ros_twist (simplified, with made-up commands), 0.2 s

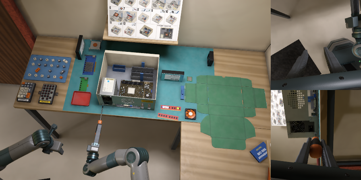R 691 120 870, 100 -3 -1, -1 18 -98, 29. L 500 318 962, 0 0 -100, -12 -99 0, 50. Base. Camera 206 -177 2401, 45 6 -89, 11 -99 -1

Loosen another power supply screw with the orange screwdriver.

right_twist: {linear: {x: 0.008, y: 0.002, z: -0.002}, angular: {x: 2.10, y: 0.01, z: 0.00}}
right_gripper: {position: 0.020}
left_twist: {linear: {x: 0.000, y: 0.000, z: 0.000}, angular: {x: 0.00, y: 0.00, z: 0.00}}
left_gripper: {position: 0.050}
cmd_vel: {linear: {x: 0.000, y: 0.000}, angular: {z: 0.00}}
